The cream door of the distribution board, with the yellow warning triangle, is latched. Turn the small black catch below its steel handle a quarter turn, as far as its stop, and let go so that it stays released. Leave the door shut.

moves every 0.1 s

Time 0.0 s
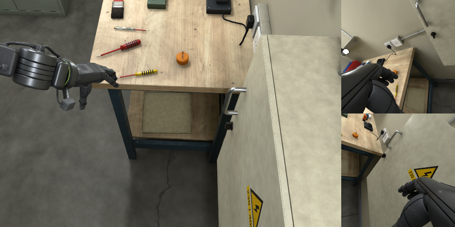C560 R499659266500600500575500566081t513490603i518589604m503590605r489590602l476588586e488589179 L457664357500600500425500434081t513510603i518411604m503410605r489410602l476412586e366600348

R499499499 L499499499m500501500r500501500
L498499499499500498500t500494501i500506501m500506500r500506500l500504502
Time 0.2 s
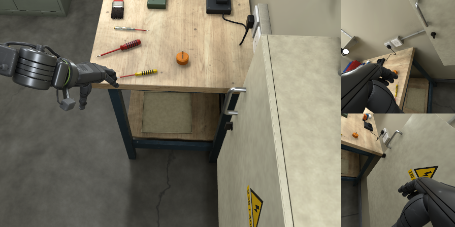C560 R499659266500600500575500566081t513490603i518589604m503590605r489590602l476588586e488589179 L457664357500600500425500434081t513510603i518411604m503411605r489410602l476412586e366600348

L497499499497499494500t500489501i500511501m500512500r500512500l500509504
R499500499 L494500500493498486500t500488501i500513501m500512500r500512500
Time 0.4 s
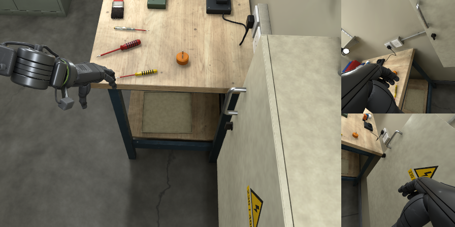C560 R499659266500600500575500566081t513490603i518589604m503590605r489590602l476588586e488589179 L457664357503600498425501434070t513502605i518420606m503419605r490419602l476419589e365601348

L491500501489496478500t500488500i500511500m500512500r500512500l500505503
L487501502485495469500t500488500i500511500m500512500r500512500l501507502
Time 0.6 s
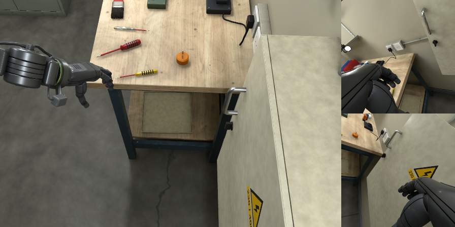C560 R499660266500600500575500566081t513490603i518589604m503590605r489590602l476588586e488589179 L456664357516598492427506432056t513495605i518427606m503426605r490426602l476421590e359605350

L485502503481494463500t500488500i500510500m500512500r500512500l501511502
L485504502479493459500t500494500i500502500m500502500r500505500
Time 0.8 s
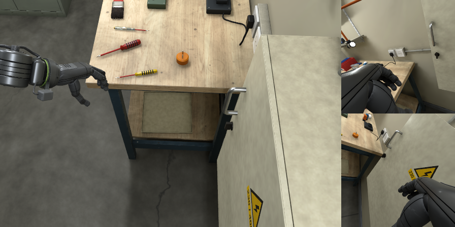C560 R499659266500600500575500566081t513490603i518589604m503590605r489590602l476588586e488589179 L454664358537591482432513428042t513488605i518433606m503434605r490434602l477429592e349616352

L486505502477493457500t501479496i500510499m500505499r500504500l500507500
L489507501476492457500t500498500i500503500m500503500
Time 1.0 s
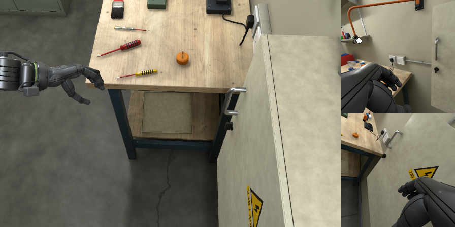C560 R499659266500600500575500566081t513490603i518589604m503590605r489590602l476588586e488589179 L453664358558576473439519423030t513479603i518437605m503435605r490435602l477433592e339632353

L492509501475492458500t501490498i500508499m500506499
L498513502474491460500t499507501i500498500m500501500
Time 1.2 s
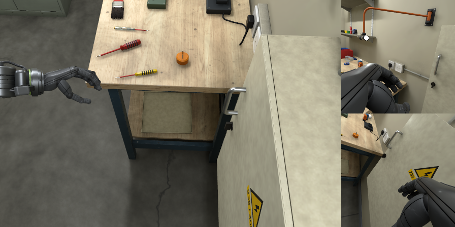C560 R499659266500600500575500566081t513490603i518589604m503590605r489590602l476588586e488589179 L452665359576556466448521417027t513478603i518440605m503438605r490436602l477434591e333649351

L507518502473490462500i500498500e499596477
L523523500476491470500e524604480
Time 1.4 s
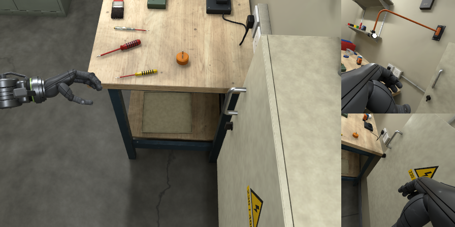C560 R499659266500600500575500566081t513490603i518589604m503590605r489590602l476588586e488589179 L453667359585539464455519413032t513482604i518438605m503437605r490436602l477434591e331663347

L541527498480492480500e549604485
L556529496486493490500e566587491
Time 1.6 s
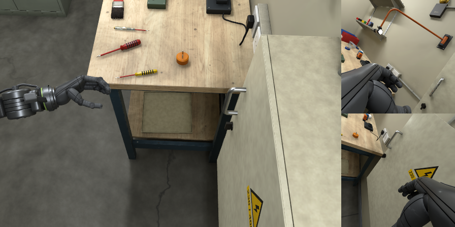C560 R499659266500600499575500566081t513490603i518589604m503590605r489590602l476588586e488589179 L460672360592519465463512408035t512484604i518437605m503437605r490436602l477434591e337681344

L563529495491494498500e573568494
L565528494495494502500e574553492
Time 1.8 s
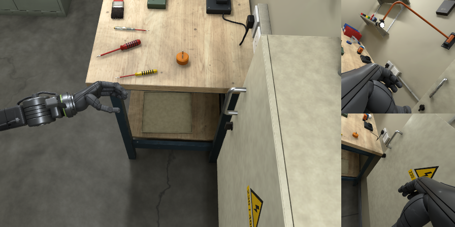C560 R499660266500600499575500566081t513490603i518589604m503590605r489590602l476588586e488589179 L471677359593516467466507406035t512484604i518437605m503437605r490436602l477434591e349693343

L564528495497495503500
L562527495498495502500
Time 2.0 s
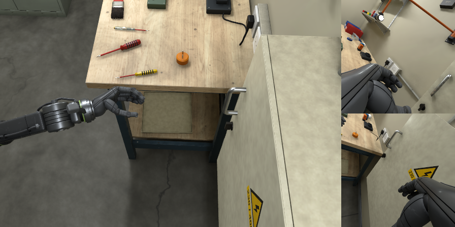C560 R499660266500600499575500566081t513490603i518589604m503590605r489590602l476588586e488589179 L482681358594517469468505405035t512484604i518437605m503437605r490436602l477434591e361701341

L562528496498495501500
L562528496498495500500
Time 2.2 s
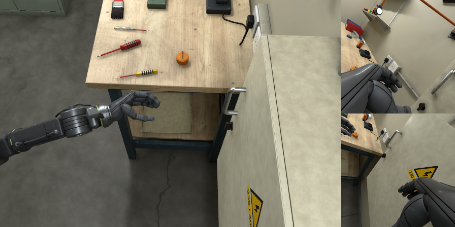C560 R499659266500600499575500566081t513490603i518589604m503590605r489590602l476588586e488589179 L489684358594516471470505405035t512484604i518437605m503437605r490436602l477434591e372706338

L562529496498495498500
L562529496497495496500
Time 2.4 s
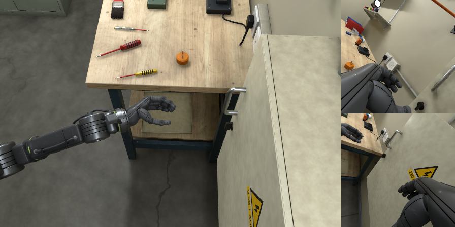C560 R499660266500600499575500566081t513490603i518589604m503590605r489590602l476588586e488589179 L503689357595514473473504404035t512484604i518437605m503437605r490436602l477434591e383710333

L561529496497494494500
L558528496497495493500
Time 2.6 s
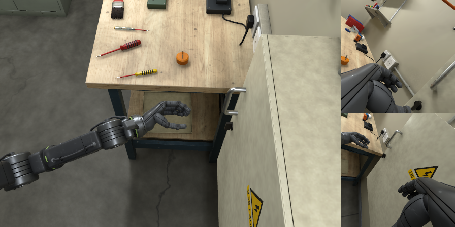C560 R499660266500600499575500566081t513490603i518589604m503590605r489590602l476588586e488589179 L513694356596510476475503403035t512484604i518437605m503437605r490436602l477434591e393713327

L553527496497495493500
L545525497497496493500
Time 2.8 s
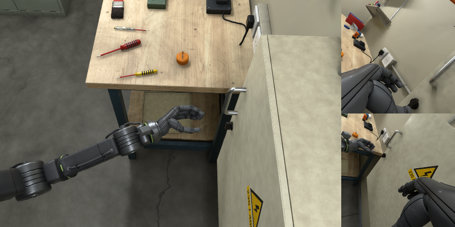C560 R499660266500600500575500566081t513490603i518589604m503590605r489590602l476588586e488589179 L520696355597506477477503403035t512484604i518437605m503437605r490436602l477434591e403714320

L536522498496496494500e543494471
L526517499497497495500
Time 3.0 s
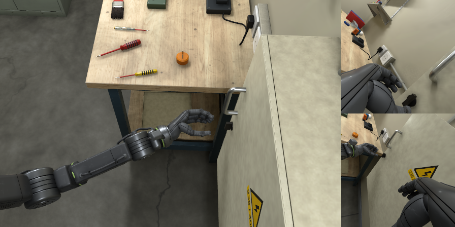C560 R500660265500600500575500566081t513490603i518589604m503590605r489590602l476588586e488589179 L528699354598501478478502402035t512484604i518437605m503437605r490436602l477434591e411713314

L517513500
L509508501
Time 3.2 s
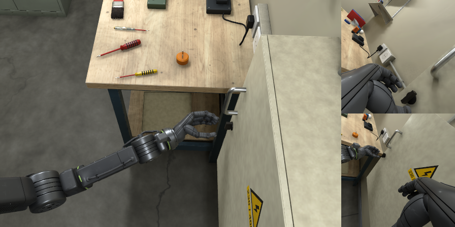C560 R500660265500600500575500566081t513490603i518589604m503590605r489590602l476588586e488589179 L532702354598499480480501402035t512484604i518437605m503437605r490436602l477434591e415712311

L503504501499499499500
hold
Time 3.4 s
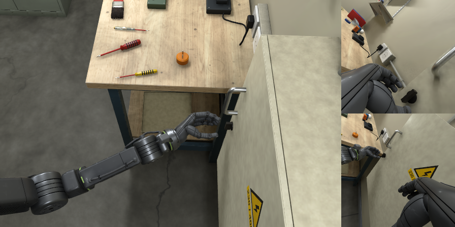C560 R500660265500600500575500566081t513490603i518589604m503590605r489590602l476588586e488589179 L533703354598498480480501402035t512484604i518437605m503437605r490436602l477434591e417711310

hold
hold
hold
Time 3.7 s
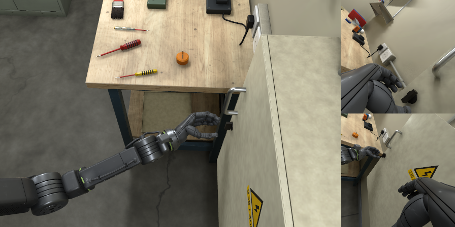C560 R499660265500600500575500566081t513490603i518589604m503590605r489590602l476588586e488589179 L533703354598498480480501402035t512484604i518437605m503437605r490436602l477434591e417711310

L499500500
L500499500t500497500i500503500m500503500r500504500l500504500
L502497501t500495500i500505500m500504500r500505500l500506500
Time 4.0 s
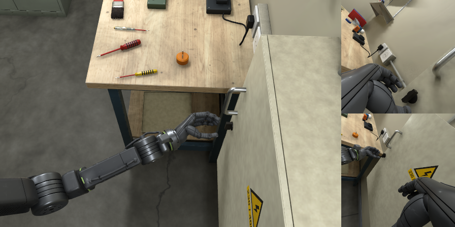C560 R499660265500600500575500566081t513490603i518589604m503590605r489590602l476588586e488589179 L533703354598498480480500402035t512484604i518437605m503437605r490436602l477434591e417711310

L506494502i500505500m500504500r500505500l500506500
L510491502t500496500i500505500m500504500r500505500l500505500e511491507
